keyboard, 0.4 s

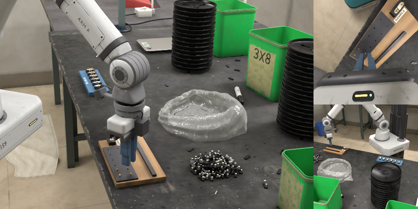R -49 575 946, 0 100 1, 51 0 86, 12. Camera 1385, 1 42 91, 100 -3 0

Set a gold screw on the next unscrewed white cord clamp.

> a1 f9 w1 k1 l1
